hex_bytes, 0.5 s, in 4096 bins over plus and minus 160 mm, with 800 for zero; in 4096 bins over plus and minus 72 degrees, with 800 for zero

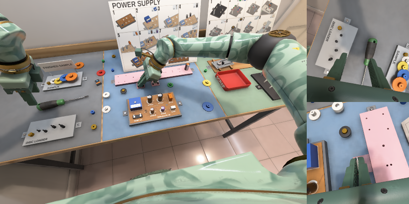R -62 438 383, -57 82 -12, -20 0 98, 5. L -405 329 233, -34 93 -12, -35 -1 94, 46. Base. Head -12 58. Camera 464, 0 85 53, 100 0 0

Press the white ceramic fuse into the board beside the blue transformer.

92B7556A2800800800FFF800800800800800800942800800800800800
